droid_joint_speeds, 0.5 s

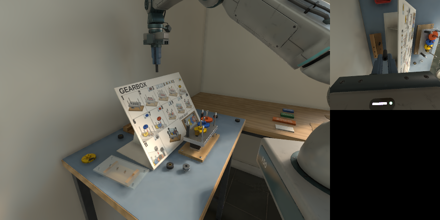R joints 22 48 -37 51 27 87 60, 570 -395 1176, 1 0 -100, -94 34 -1, 12. Torso joints 599. Base. Camera 345 320 1231, 24 -90 -37, -97 -25 -1

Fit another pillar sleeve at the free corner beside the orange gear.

[-0.22, -0.55, -0.11, 1.04, -0.21, -0.46, -0.24, 1.00, 0.000, 0.000, 0.000, 0.000]
